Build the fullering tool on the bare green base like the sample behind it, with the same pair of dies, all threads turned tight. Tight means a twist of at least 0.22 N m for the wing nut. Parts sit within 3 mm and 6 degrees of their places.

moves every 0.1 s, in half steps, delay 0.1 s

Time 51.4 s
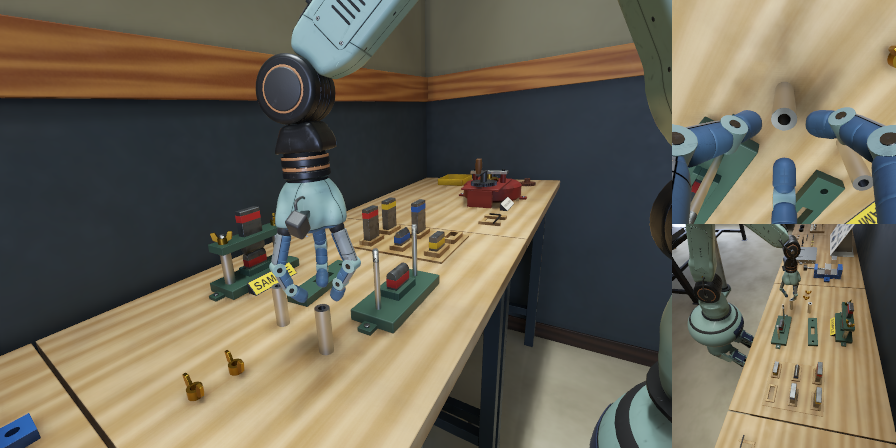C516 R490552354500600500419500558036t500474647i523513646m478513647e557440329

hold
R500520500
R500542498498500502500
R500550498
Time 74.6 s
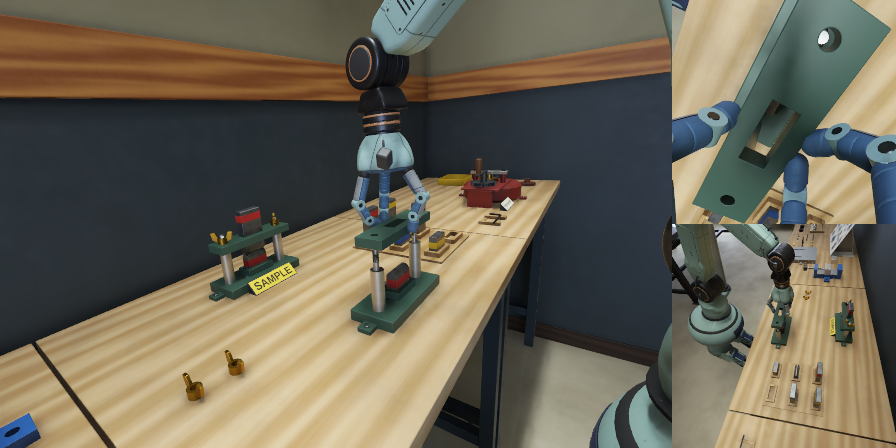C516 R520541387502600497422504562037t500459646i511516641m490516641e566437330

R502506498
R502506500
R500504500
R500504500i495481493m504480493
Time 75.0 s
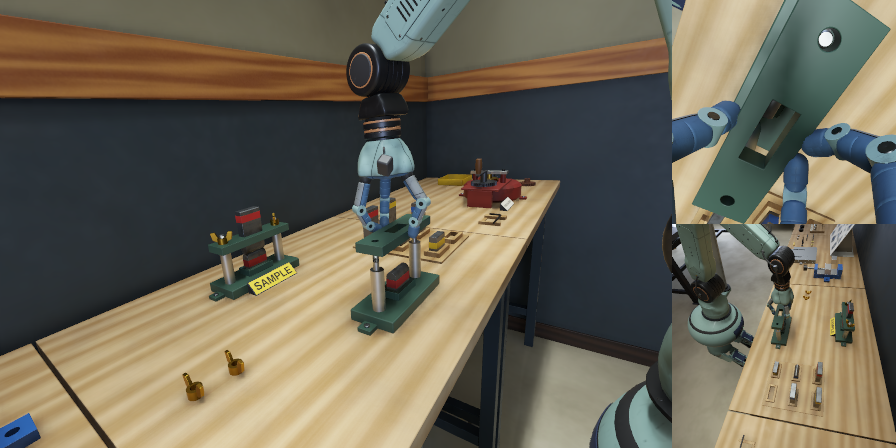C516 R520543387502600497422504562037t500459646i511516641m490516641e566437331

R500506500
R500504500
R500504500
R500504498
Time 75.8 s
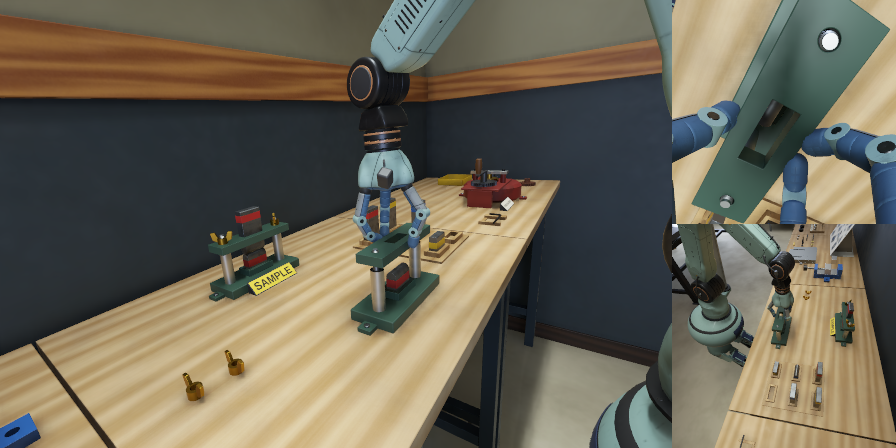C516 R520548387502600497422504562037t500459646i511516641m489516641e564438332

R500504500
R500504500
R500504498
R500502498
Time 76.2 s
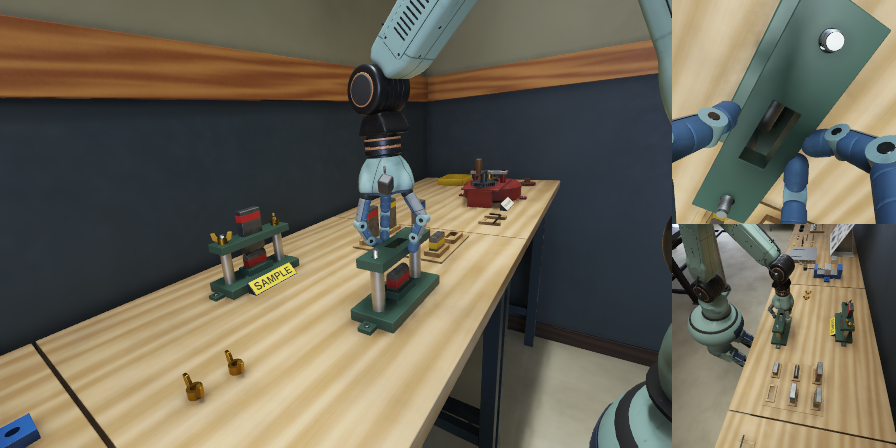C516 R520550387502600497422504562037t500459646i510517641m490517641e563439334

R500498500
hold
hold
R500500500500500502500t500516496i494493496m506493496
Rt500499500i499500500m501500500
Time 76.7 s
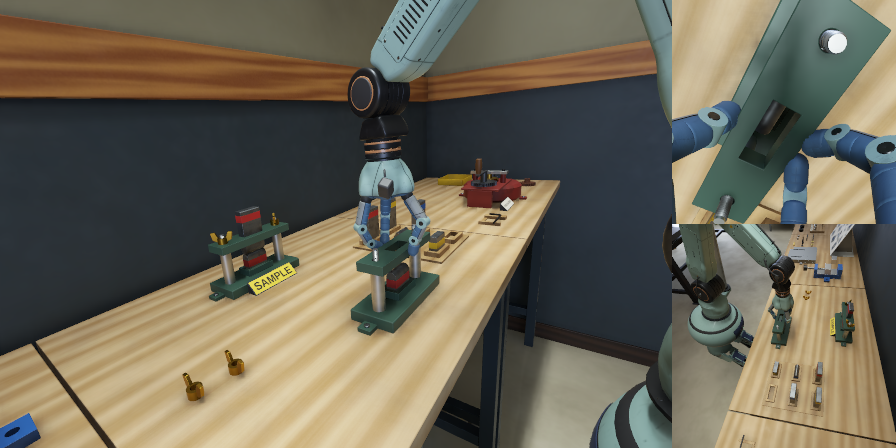C516 R520551387502600497422504562037t500459646i510517641m490517641e563439334

Rt500498500i502501501m498501501
Rt500496500i505501501m495501501
Rt500491500i519507503m481507503
Rt500489500i528509504m472509504
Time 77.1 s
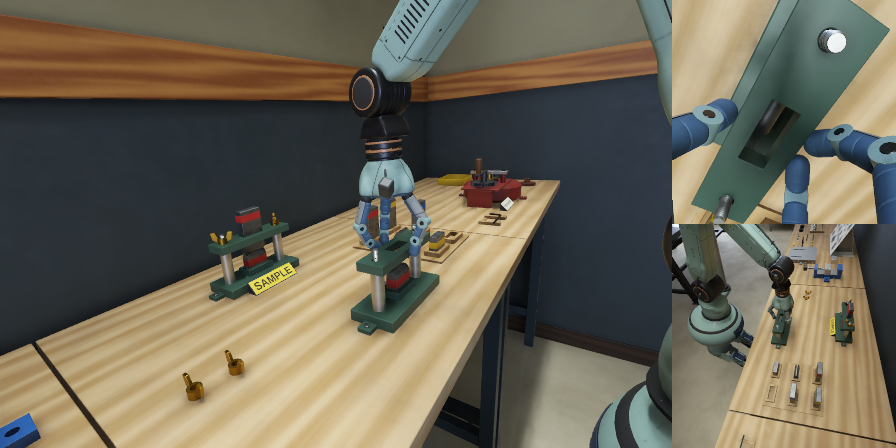C516 R520551387501600497422503562044t500455646i513519642m487519642e563439334

Rt500495500i523505504m477505504
Rt500503500i513501502m487501502
Rt500507500i505498501m495498501
Ri502499501
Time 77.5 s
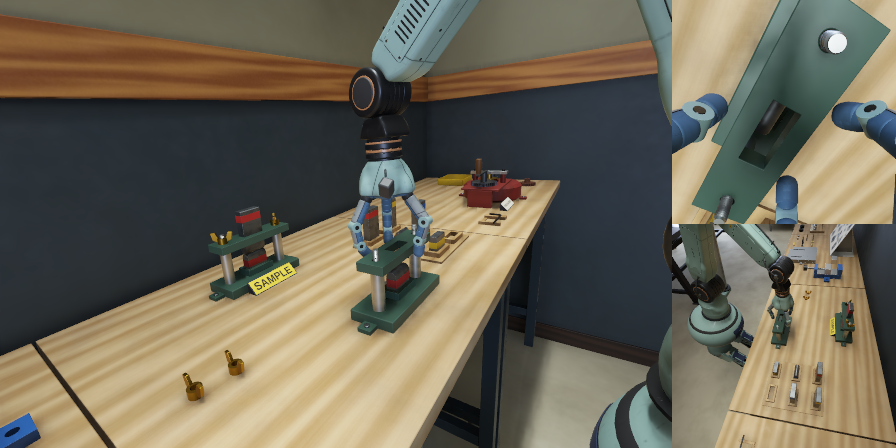C516 R520551387501600497422503562076t500451647i538524646m462524646e563439334

hold
Ri501500500m499500500
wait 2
R500474500t500512500i490494500m510494500
R496448498502498502500
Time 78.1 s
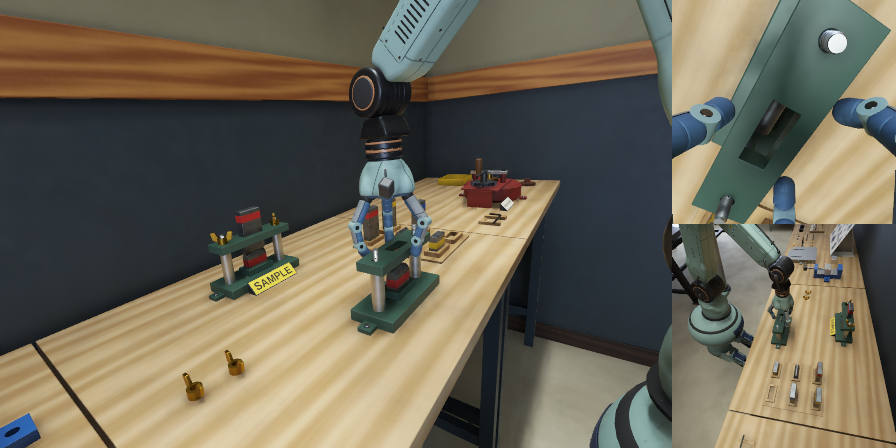C516 R520550387501600496422503562075t500454647i539523646m461523646e563439334

R482434486514494512500t500504500i490494500m510494500
R468434472524488524500t500494500i490494500m510494500
R456444460530486532500t500504499i497498499m503498499
R446460456532488536500t500516496i488493495m512493495
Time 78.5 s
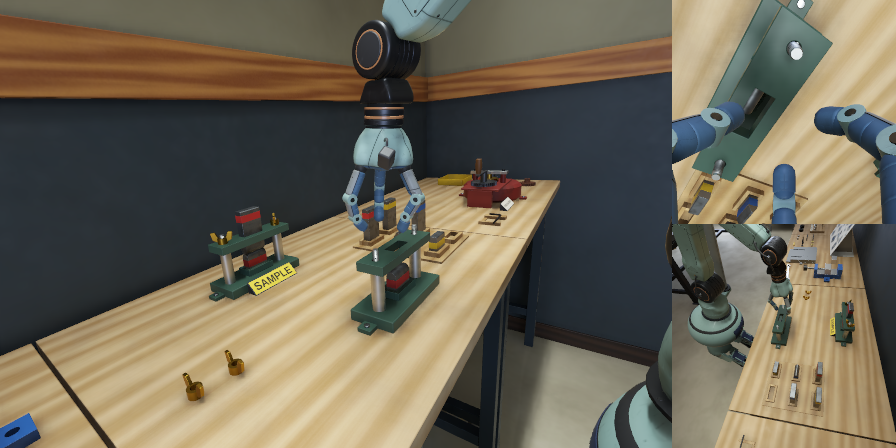C516 R515536383489599509419486557052t500459647i526516647m474515646e572435323

R436474451530486540500t500511500i496497500m504498500
R428482445528484542500t500505501i499499501m501499501
R418490439520484538500t500501502i501501503m499501503
R411498435512482530500t500501500i498499500m502499500
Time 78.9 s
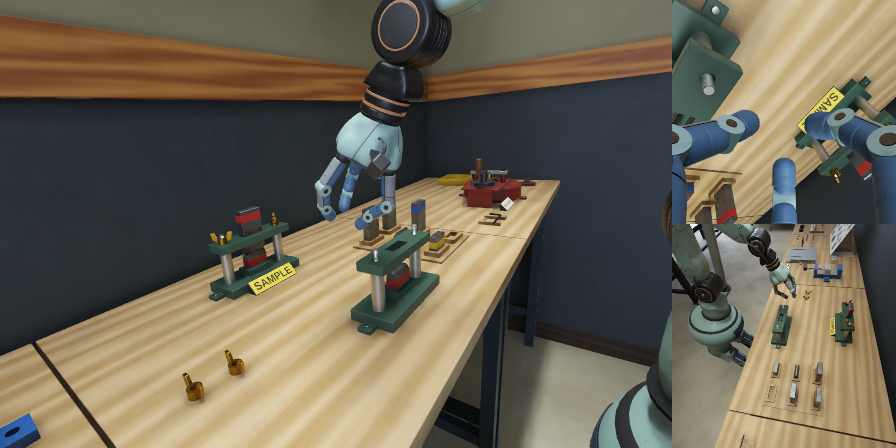C516 R497530371456586528424448539037t500472646i522513646m478513646e587433313

R405506435504480518500t500512495i485491493m515491493
R405512433496480504500t500501500i499499500m500499500
R405520435490482488500t500504499i495497498m505497498
R405528435486482474500t500496503i508505504m492505504
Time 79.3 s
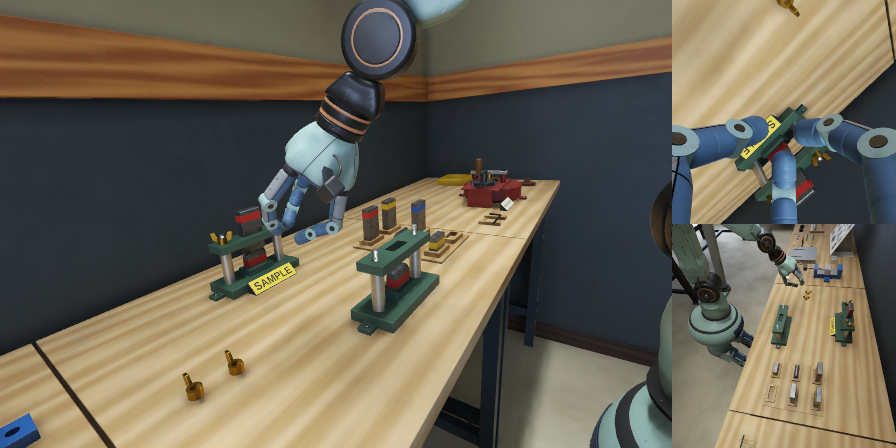C516 R479531358448583522423444530023t500478645i516509644m484509644e582434319

R408538441484484464500i506503502
R414546445484486456500
R420556449484486452500t500499500
R430564455486486454500
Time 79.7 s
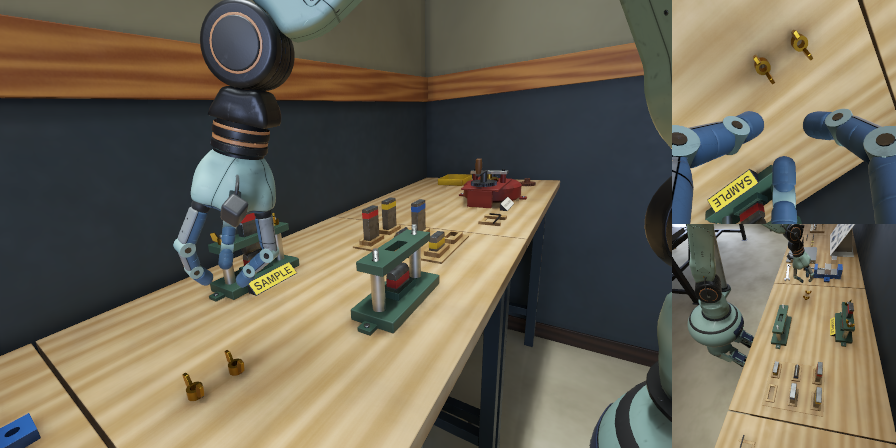C516 R460540345474596507407473525034t500475647i521512646m478513647e556439326

R444576464492488462500
R458584472496492472500
R476572484496496486500
R490552494498498496500
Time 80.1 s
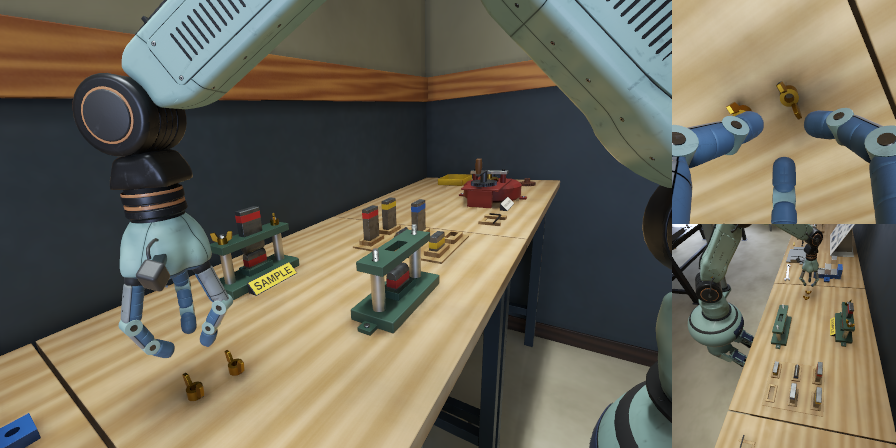C516 R449559338501600500402501519034t500475646i522512647m478513647e525457328

R500524500
R500506500
R500500500
hold
R500504500
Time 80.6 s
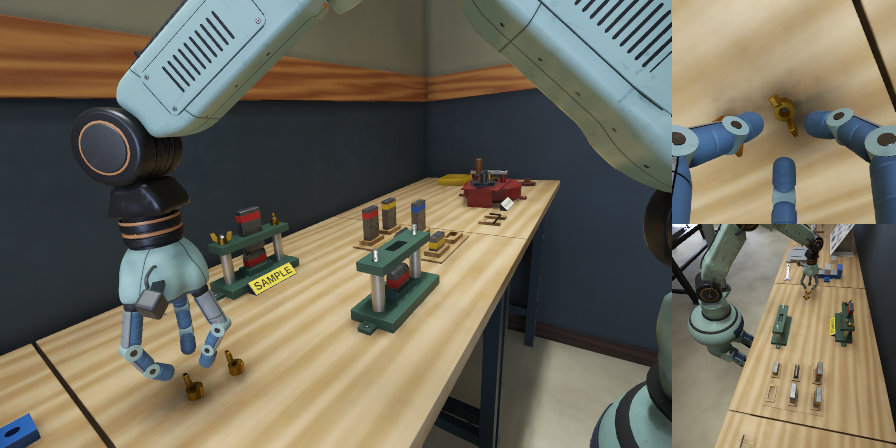C516 R448562338500600500402500518034t500475646i522512647m478513647e524459328

R500526500500498502500
R500550500t500505500i495497500m506497500
R500552500t500512500i490494500m511494500
R500540500t500507500i494497500m506496499
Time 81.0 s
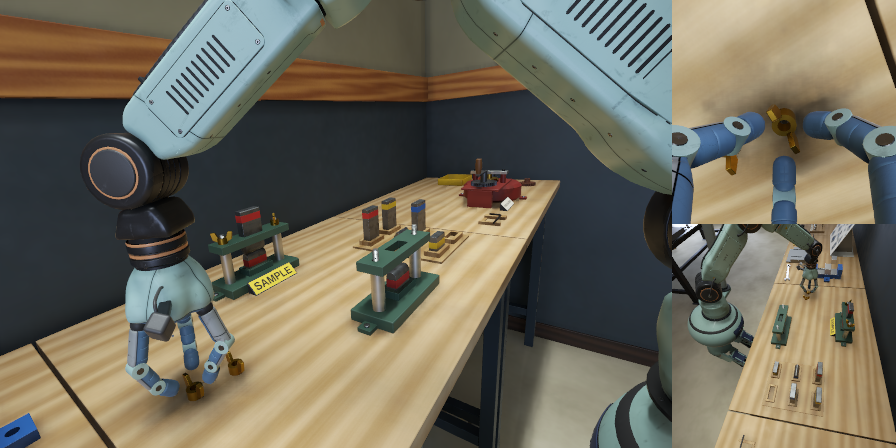C516 R448571337500600500402500517025t500480647i518510647m482511647e521461329

R500520500t500507497i490494495m510494495
R502506500t500516491i478488486m521488486
Rt500524486i470482477m529484478
R500500500t500522488i472484480m526486482
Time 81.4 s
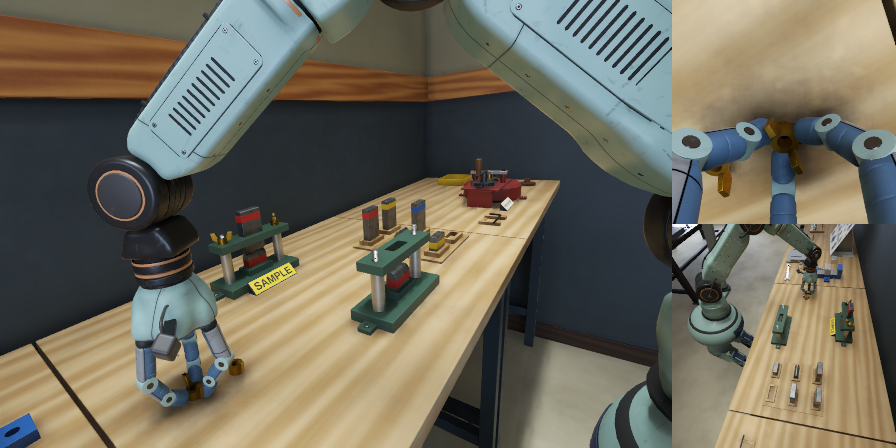C516 R448573337500600500402500517013t500485645i513508645m488506644e520462329

Rt500517491i479486486m519490488
hold
hold
R506476504m519489488
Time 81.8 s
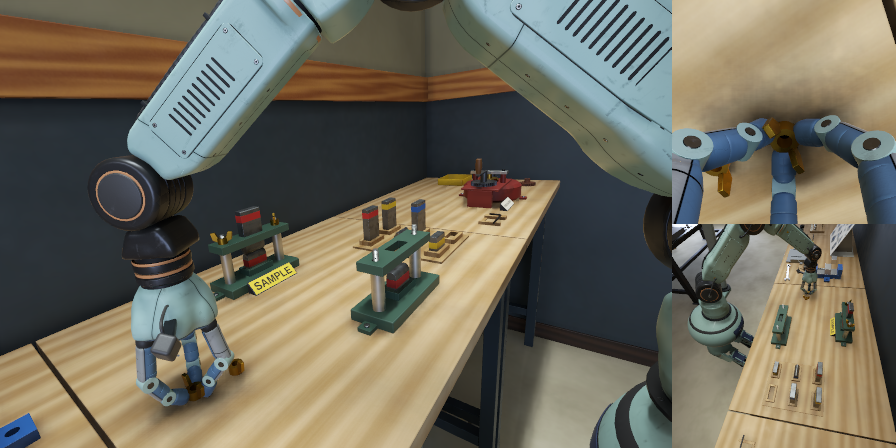C516 R448573337500600500402500517013t500485645i513509645m489506644e520462329

R516450510
R542432522
R566424535
R580426545t500518490i478484484m520489486
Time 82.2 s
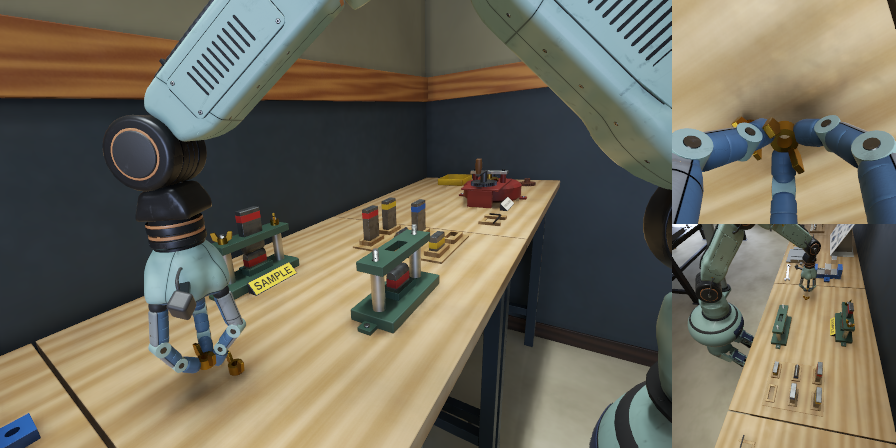C516 R457560342499600500402499517013t500485645i513509645m489506645e531453330

R586430549t500521488i476482481m523487483
R590434551t500523486i473480478m526485480
R592440551t500524485i472480476m527485479
R594444551m526485480
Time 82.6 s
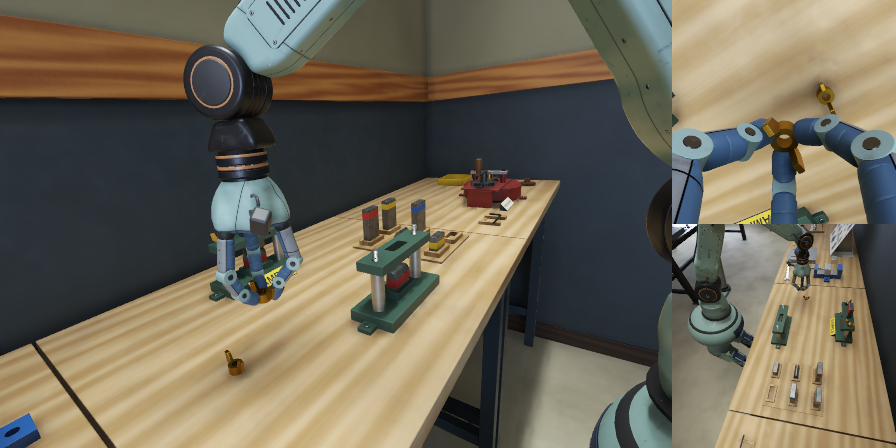C516 R477546353499600500402499517012t500485645i513508645m490506644e550442330

R596446553
R598450555
R598458555
R594470553
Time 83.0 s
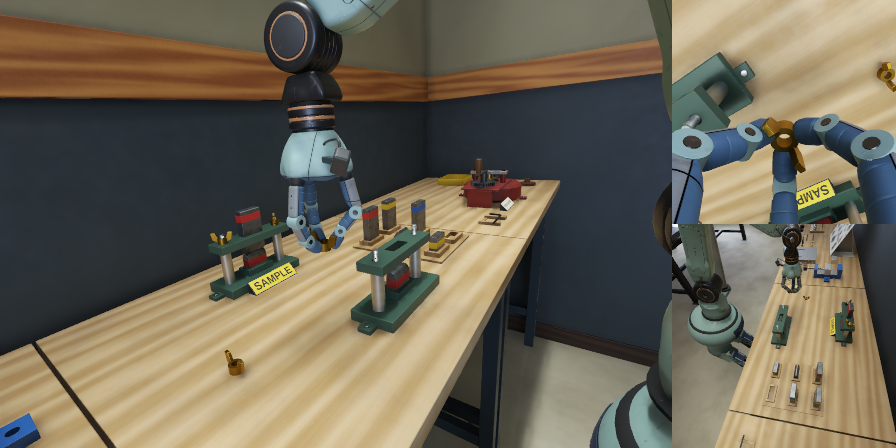C516 R498535364499600500402499517012t500485645i513508645m490506644e567436326

R586484549m524484481
R560504532500500498500
R530518516
R510520508t500522487i474481480m522486484
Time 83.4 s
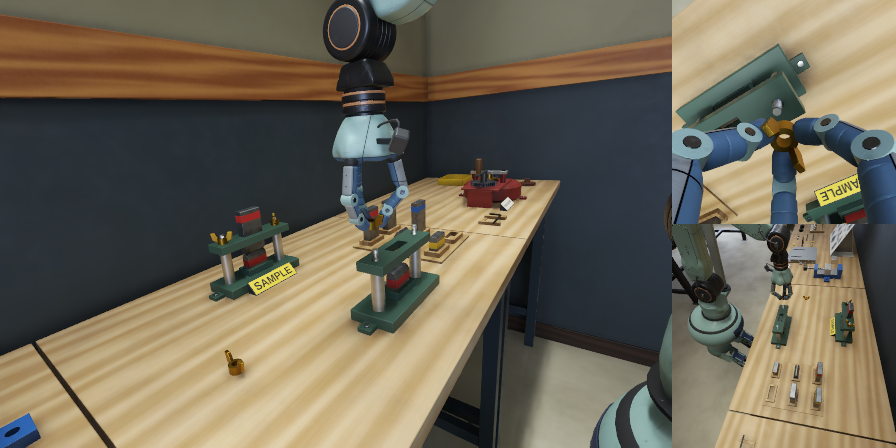C516 R511535371499600500401499517012t500485645i513508645m490506644e573435323

R502514504t500517491i480484486m516489490
R500506500
hold
hold
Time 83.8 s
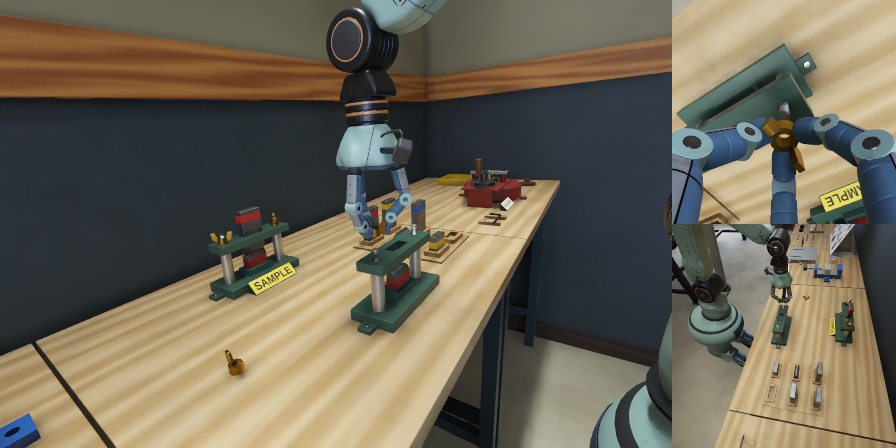C516 R512537372500600500401500517013t500484646i514507646m489506645e572435323

hold
R500502500i481484486m515490490
R500508500
R500510500
R500510500500502500500
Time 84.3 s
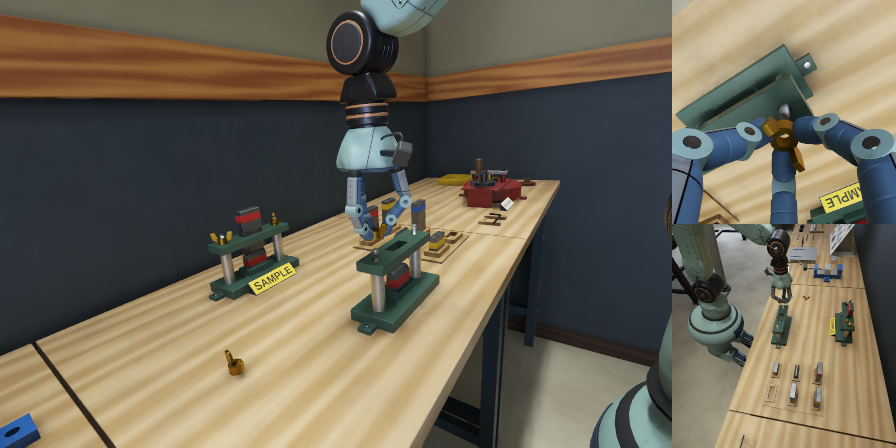C516 R512538372499600500401500517013t500484646i514507646m489506645e572435324

R500510500
R500510498
R500510498t501517491m514490491
R500510500
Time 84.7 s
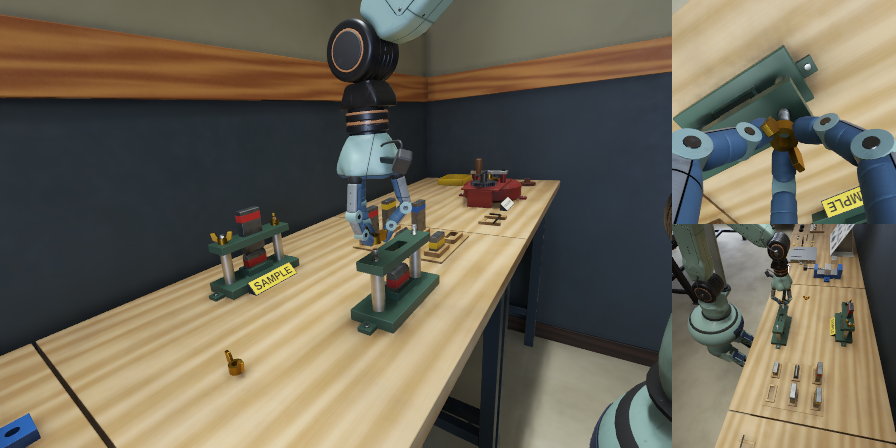C516 R512540371500600500402500518013t500484646i514507646m489506645e571435324

R500510500
R500510500
R500510500
R500508500
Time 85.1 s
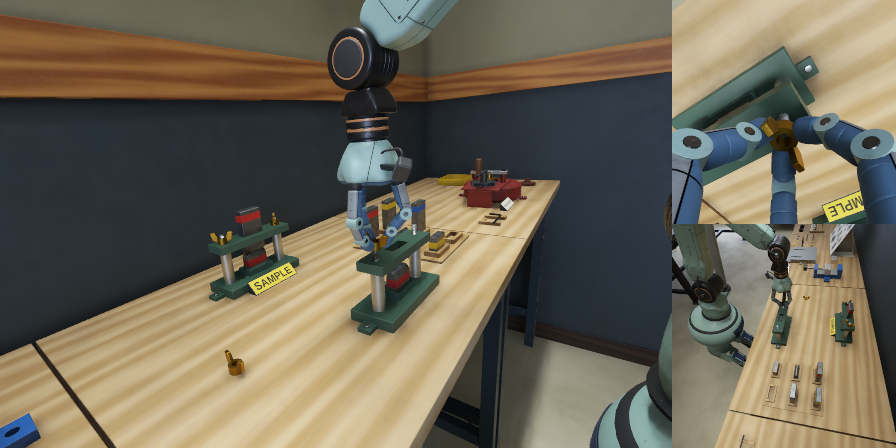C516 R511543371500600500402500518013t500484646i514507646m489506645e570436325

R500508500
R500510500
R500510500t501517491i481485487m513490492
R500510500
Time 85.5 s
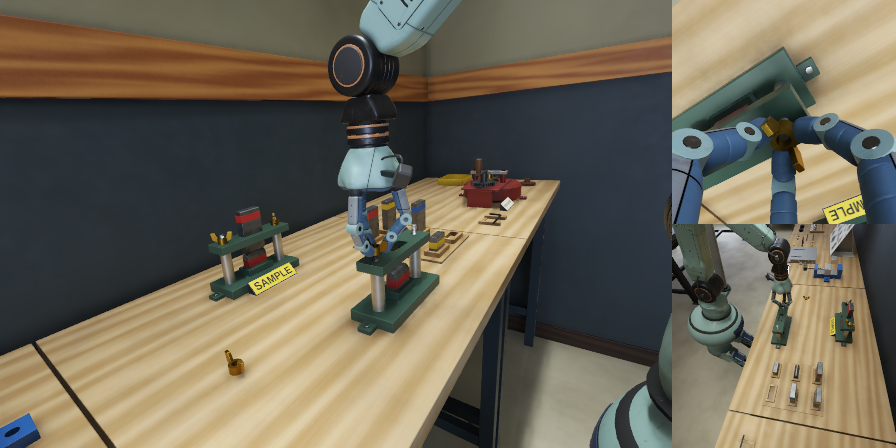C516 R511544371500600500402500518013t500484646i514507646m489506645e569436326

R500508500
hold
Rt501518489i481484485m514489490
Rt501521488i478482483m517488488
Rt501523487i476481481m519486486
R500500498500520500500t501518490i481484486m513490491
